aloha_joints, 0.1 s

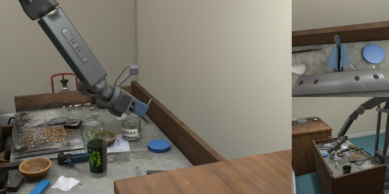R joints 19 112 36 138 31 24, 598 -103 540, 85 7 -52, 9 -100 1, 7. Camera 312 -1017 892, 30 90 -31, 95 -31 0
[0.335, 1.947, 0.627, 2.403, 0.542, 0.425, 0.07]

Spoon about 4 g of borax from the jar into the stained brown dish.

[0.318, 1.923, 0.624, 2.308, 0.434, 0.522, 0.00]
